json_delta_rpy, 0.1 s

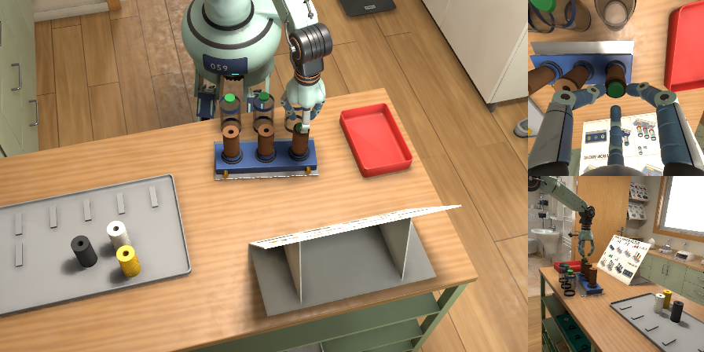R 460 263 173, 0 0 -100, 36 93 0, 35, tips 0 -25 147, 22 13 147, -22 12 147. Base. Camera 1392 249 1276, -56 -5 -83, -10 99 1

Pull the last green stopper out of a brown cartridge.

{"arm": {"position": {"x": 0.6, "y": -1.1, "z": -3.0}, "index": {"index_x": -1.0, "index_y": 0.5, "index_z": 0.2}, "middle": {"middle_x": 1.7, "middle_y": -0.2, "middle_z": 0.2}}}
